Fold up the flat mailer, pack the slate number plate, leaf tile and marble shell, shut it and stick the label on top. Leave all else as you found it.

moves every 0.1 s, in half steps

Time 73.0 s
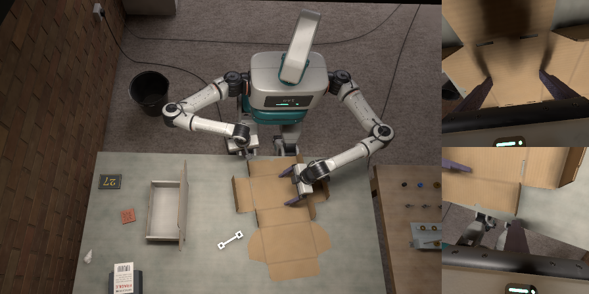C567 R531875393514599502402514486000e451818416 L574882354463593495513500401120e665818392

hold
hold
hold
R502504480500502500500
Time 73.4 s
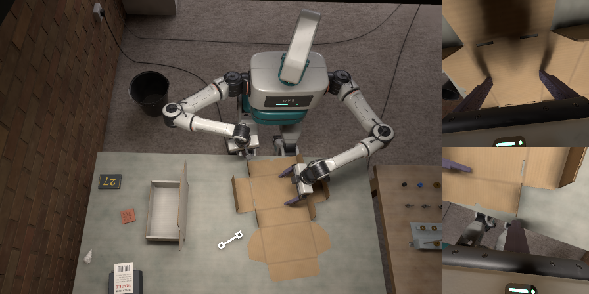C567 R531875393514599502402514486000e451818416 L574882354463593495513500401120e665818392

R505504465
R504496467
R501484477e508486493
R502474474 L499528503
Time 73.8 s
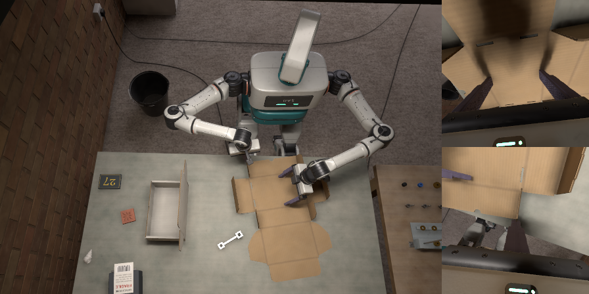C567 R532874388514599503402514487000e453817413 L573882353463593495514500401120e665818392

R503472470
R505472463
R505472458
R506476452
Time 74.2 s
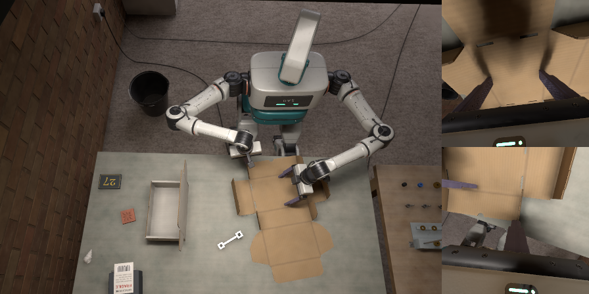C567 R532867382514599503402514487000e456815410 L573882353462592495514500401120e665818392

R506482448
R507490443
R506498441
R505510444
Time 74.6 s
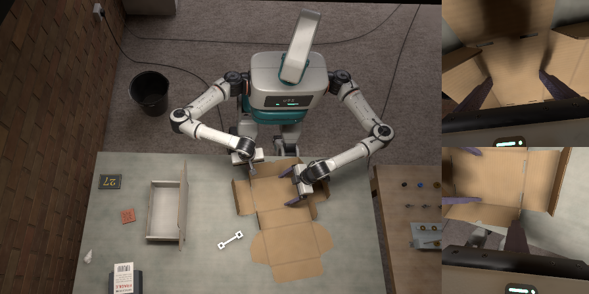C567 R534863372514599503402514487000e461813406 L573882353462592495514500401120e665818392

R504518446
R501522451e518500484
R502526460
R502526466501500502500
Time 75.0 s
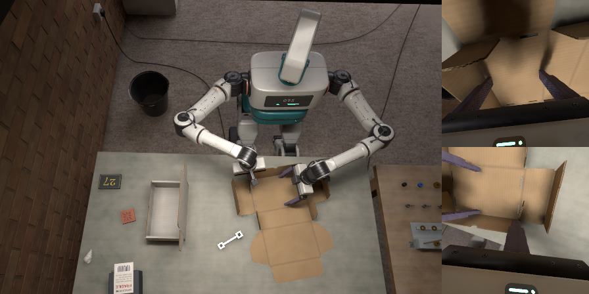C567 R535864362514599502402515487000e465813402 L573882353462592495514500401120e665818392

R502524472 L499522504
R498520488 L499488504
R496516501 L499448504
L496398501
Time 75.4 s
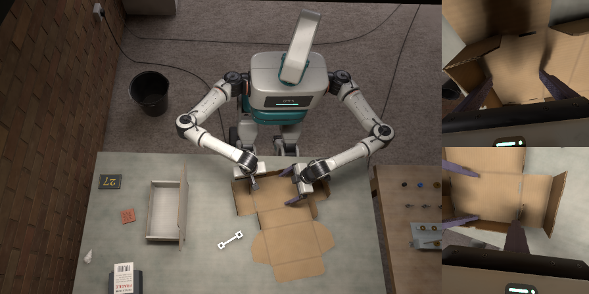C567 R536865359514599502402514487000e466813401 L573880354463593496513501401120e664815393

R497516503 L492384509499500503500e495444510
L465428534502500512500e503468510
L444488556502502520500
L459556534503502516500
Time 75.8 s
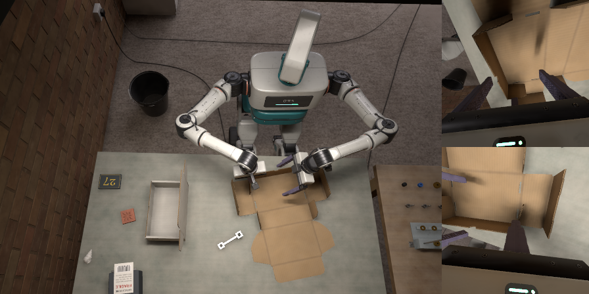C567 R536865360514599502402515487000e466813401 L567862361456590496513502401120e665809394

L485604500
L499612484
R497512499501502502540 L501590485
R498486492503510501540 L501550491
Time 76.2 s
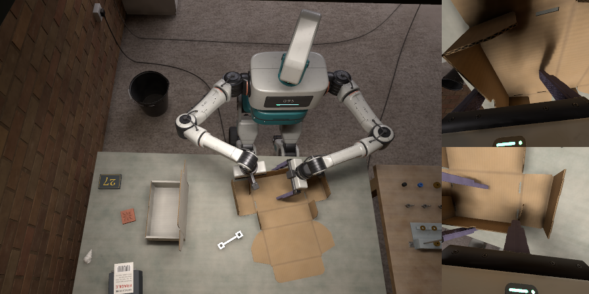C567 R536865360514599502402514488000e466813401 L565881359453588496512502401119e665820392

R500462481504522501540
R504464459506542500540
R508484445509560501540
R508498439511568501540e536484480
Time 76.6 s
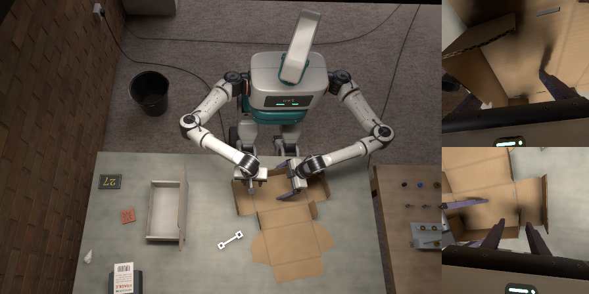C567 R536858353514599503403513518064e472810398 L565882359453588494513499401120e666820393

R507500437511568501540
R507498437509568501521
R507500437509568501500
R507500437510568499500
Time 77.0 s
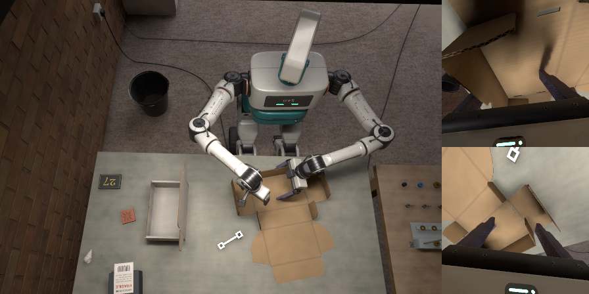C567 R538857339515599503425509565105e481807393 L565882359453588493513499401120e666820393

R507502437510568499500
R507502437509568501500
R508506439509566501500
R508536447508556499500
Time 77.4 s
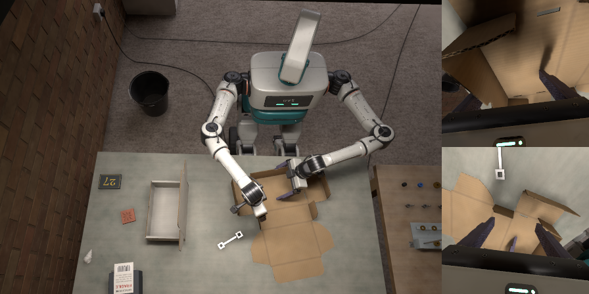C567 R540857326517599503467502594105e494807388 L565882359453588493513499401120e666820393

R505568456506544500500
R500584475503524501500
R501580489
R499552496
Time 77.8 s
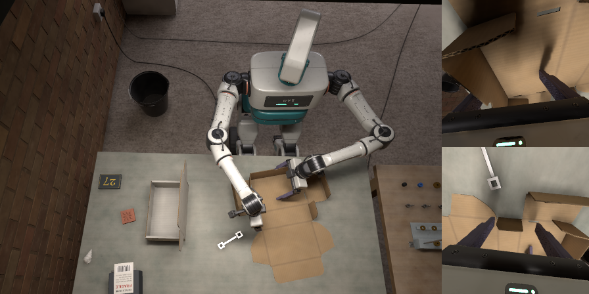C567 R541871321517599503487499599105e497815386 L565882359453588493513499401120e666820393

hold
hold
hold
R506504504500496500500
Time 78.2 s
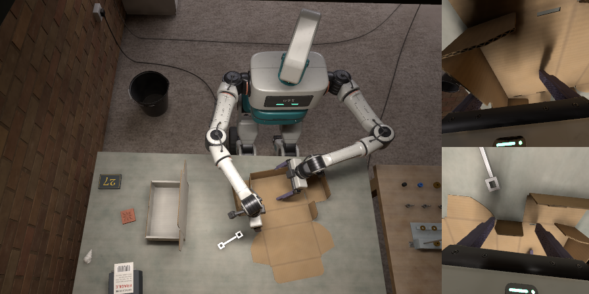C567 R541875321517599503486500599105e496816386 L565882359453588493513499401120e666820393

R509504514500492500500
R505496515
R499486515502496499500
R498480520
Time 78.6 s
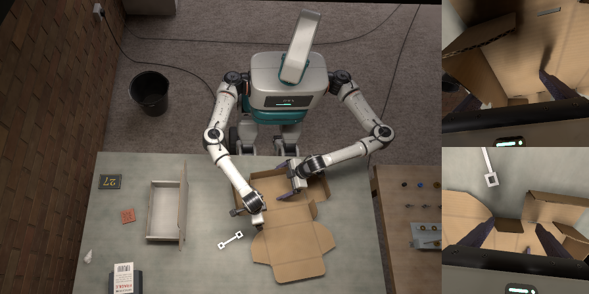C567 R542873323517599501483502598106e493815387 L565882359453588493513499401120e666820393

R496476527503498503500
R492474534504500505500
R492478540504500507500e477476514
R489482545504500507500e475474514
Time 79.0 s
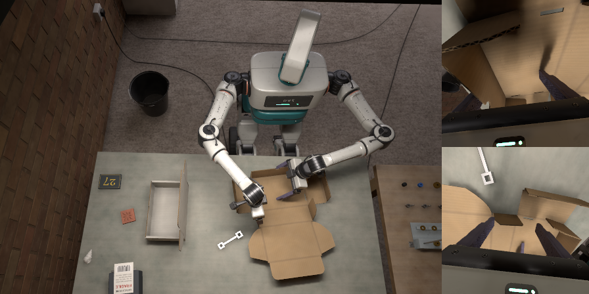C567 R541867329515599500483503598106e488810389 L565882359453588493512499401120e666820393

R491486551505498509495
R490494554506498511500
R488502554504500513477
R487510552504500513500
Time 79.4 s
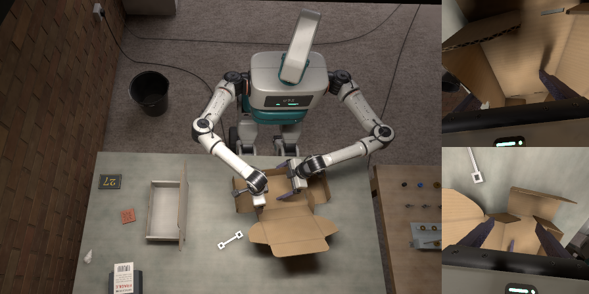C567 R540863337509600498482503598106e482806393 L565882359453588493512499401120e666820393

R488516548506500513461
R491524537507500510500
R495522523506500506500
R496522514506500504500
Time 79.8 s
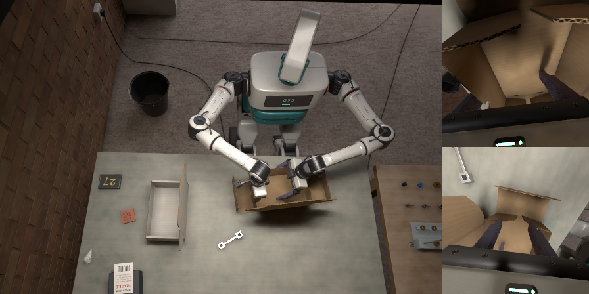C567 R538864346501600498482502598066e480805395 L565882359453588493512499401120e666820393

R497522509505500503482
R496526506
R495522497 L501516502
L500486506
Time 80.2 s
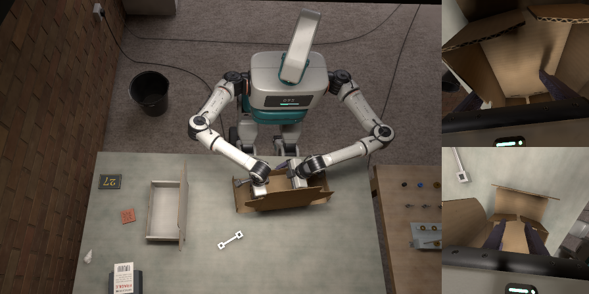C567 R538865347500600498482502598048e479805395 L565882359453588493512499401120e666820393

L499446511
L495400512
L502386514499504498506e499440511
L527410504483520493500e512446517
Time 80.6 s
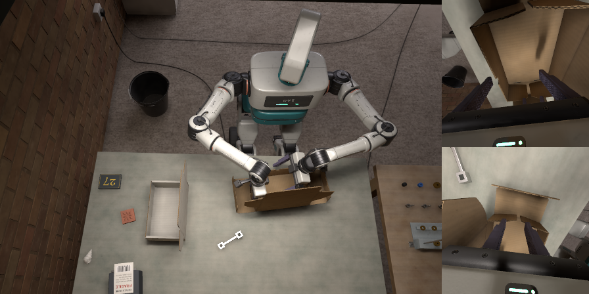C567 R538866347501600499482502598048e479805395 L565864362453588496511501401120e665811394

L550444492469534487500
L565470485463542483500
L568482482462546481500
L567488480462548479500
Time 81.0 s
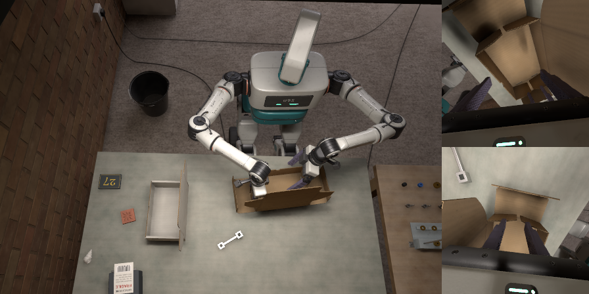C567 R538866347501600499482502598048e479805395 L578855360461591484480475405126e672806399

L565488481461548477500
L565488481462546472500
L563488482464546472500
L562490482465546469500
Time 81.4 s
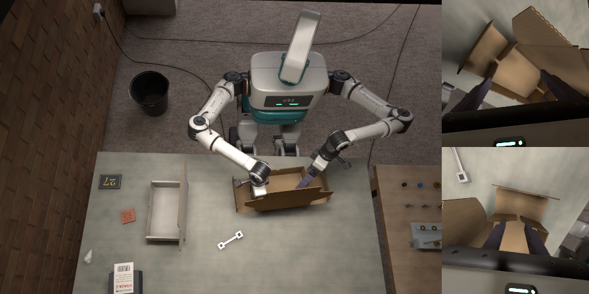C567 R538866347501600499482502598048e479805395 L591852357469591471448459425126e681805405

L563494482464546467500
L563498482468546466500e533498531
L563502482472544465500e531498532
L554518485474540466500
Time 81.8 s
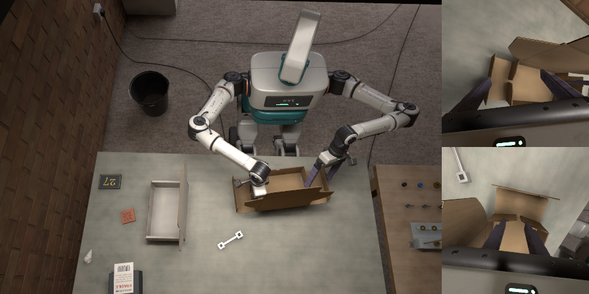C567 R538866347501600499482502598048e479805395 L606851353480587456414462465126e688805412

L541542485478532469500
L513580487488518483500
L487608492497506497500
L477606495499502503500
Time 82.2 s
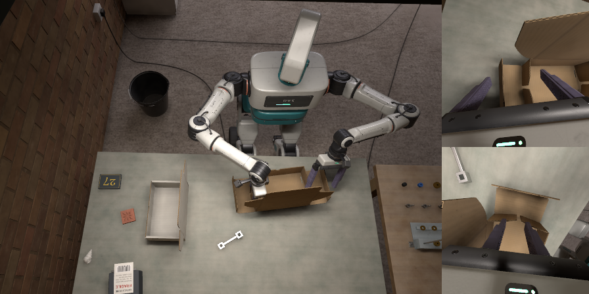C567 R538866347501600499482502598048e479805395 L610866351484585449406471483126e691812412

L480582496499500504500
L489546497
L497516499
L499504498501500502500
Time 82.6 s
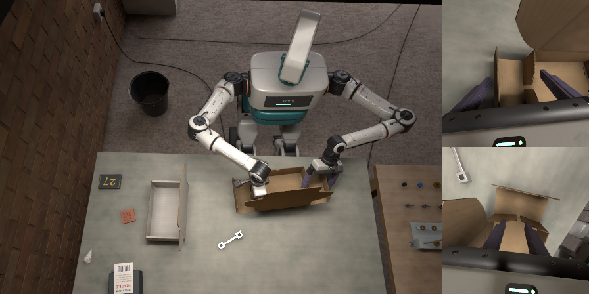C567 R538866347501600499482502598048e479805395 L607877351482584449406470483126e690817410

hold
hold
L488504489499506504500
L477500480501510508500e499502498
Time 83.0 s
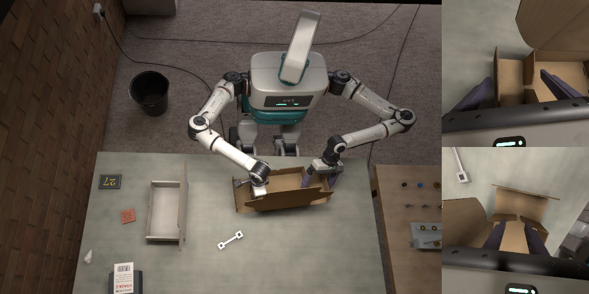C567 R538866347501600498482502598048e479805395 L607877351482584449406470483127e690817410

L477488480501510508500e497494499
L481474487
L475456495498502507500
L468444493497500511500
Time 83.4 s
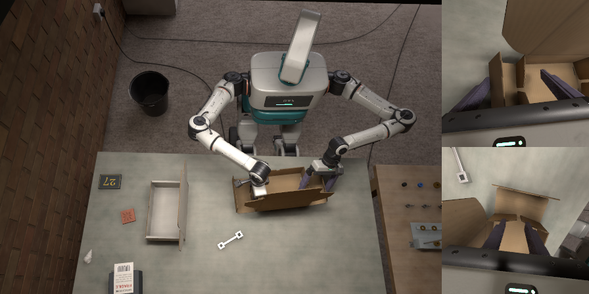C567 R538865347500600498482502598048e479805395 L603872348476583450407466488127e689815409

L460444492497500518500
L456450493497500522489
L458460495495502531500
L468472493495502535465
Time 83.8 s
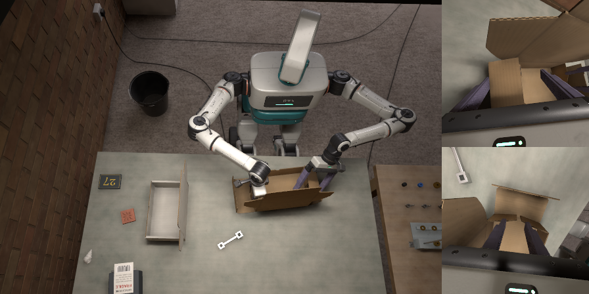C567 R537866347500600498482502598048e479805395 L595861347463577448414451489127e689814410

L487486494496500535500
L500498494495500531462
L509510495497498516500
L510518499498498501489
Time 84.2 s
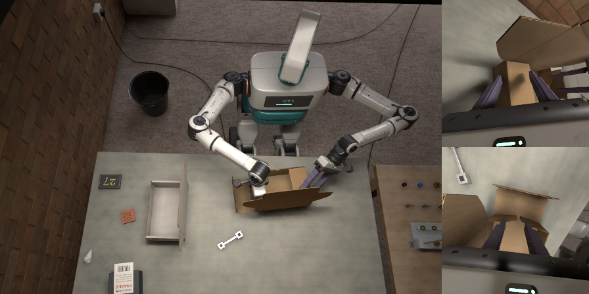C567 R537866347500600498483502598048e479805395 L594860346449567446425434490070e696821416

L504518499496496487500
L498516501494494481500e476478476
L496508499495494485500e481484479
Le493494492
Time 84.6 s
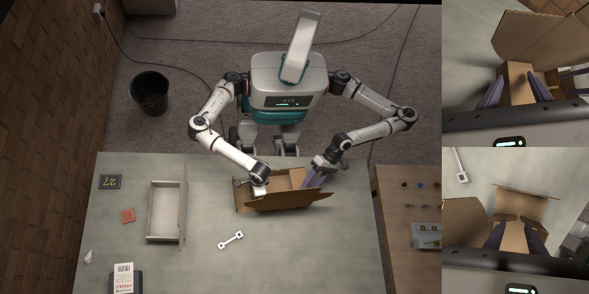C567 R538866347500600499482502598048e479805395 L595862346458569441419442490061e693818413

hold
L499502498503500501497
hold
hold
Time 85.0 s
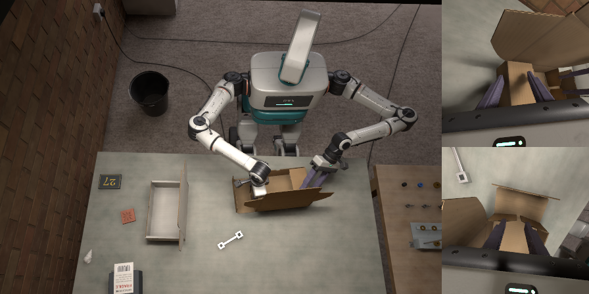C567 R538866347500600498482502598048e479805395 L595862346459570442419443489059e693818413

hold
hold
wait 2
L493508492493496477500
L491514484485492454500
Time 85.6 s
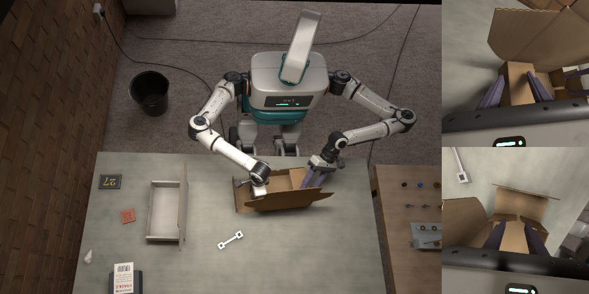C567 R538866347500600498483502598048e479805395 L595863346468572438413452489059e690817410

L490522482482492443500
L491530484479492442500
L493538485477494442500
L496540487479496448481
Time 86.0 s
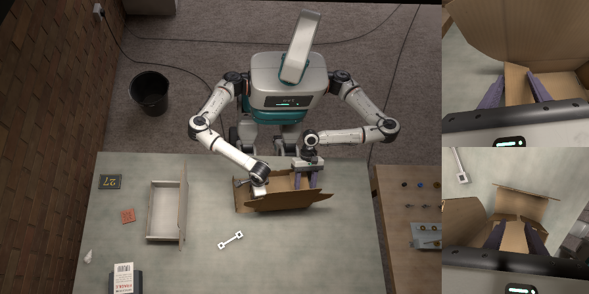C567 R537866347500600498483502598048e479805395 L593868343499569428401487489059e668810395

L505536490482498470500
L517528493486500490490
L523524495489500499465
L522518497491500499460
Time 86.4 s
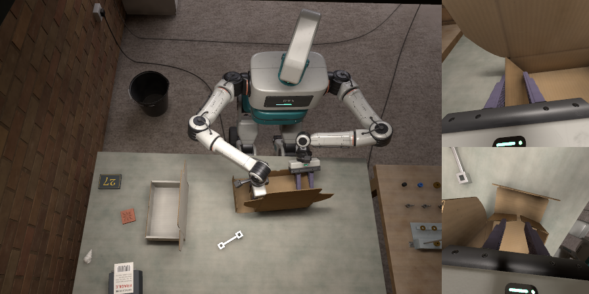C567 R537866347500600498483502598048e479805395 L596874342509559420401500489040e661812392

L519520500496500499473
L515520500498500501466
L508516499
L512510498501498497500
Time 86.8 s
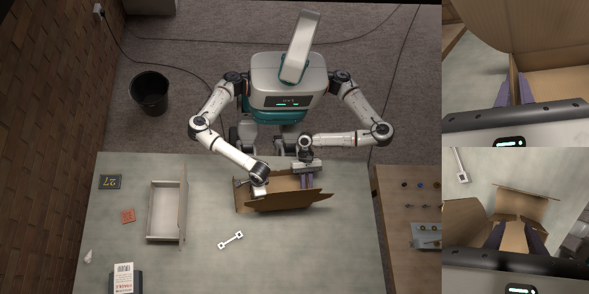C567 R538866347500600498482502598048e479805395 L599877343508558419401499489013e664813393

hold
R498518501 L501508496
R498510501 L501520496
R498500501 L501532496499498498497
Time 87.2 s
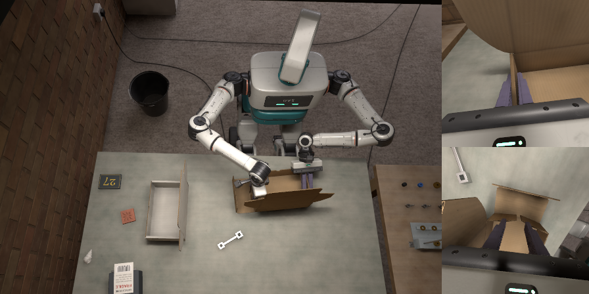C567 R538865347500600499482501598048e480805395 L599877343508558419401499489012e664814393

R498498501 L499544498499498498497
L499550498499500498497
L499552496
L503548495494498496497
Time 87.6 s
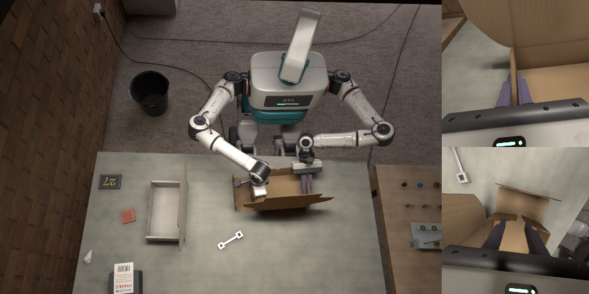C567 R537865347500600499482501598049e480805395 L599879343507561421401498490011e665814393

hold
hold
hold
hold
